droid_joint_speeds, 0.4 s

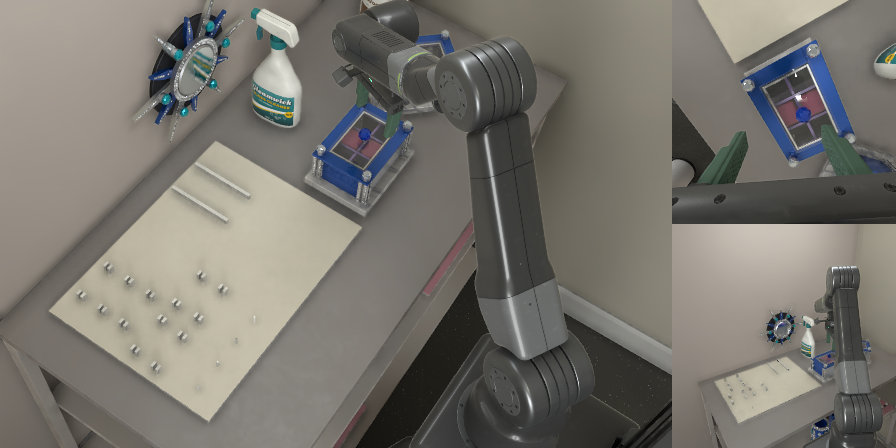R joints 28 46 69 0 65 82, 544 -331 201, 0 0 -100, 94 -35 0, 76. Torso joints 537. Base. Camera 78 642 1445, 26 -49 -83, -82 -57 8

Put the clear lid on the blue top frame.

[0.00, 0.00, 0.00, 0.00, 0.00, 0.00, 0.00, 0.000, 0.000, 0.000, 0.000]
